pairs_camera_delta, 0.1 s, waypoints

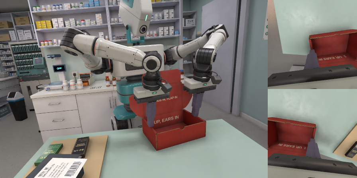R 68 141 610, 2 90 43, -95 15 -28, 0. L 278 109 669, 3 91 42, -95 16 -28, 0. Base. Camera 1242, -9 -97 -24

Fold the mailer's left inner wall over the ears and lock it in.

R: position x=+1 y=+11 z=+2 rotation rx=+0.1 ry=-0.1 rz=+0.5 | L: position x=+2 y=+9 z=+3 rotation rx=+0.7 ry=+0.1 rz=+0.3 | base forward=-1 left=+0 turn_left=+0.0
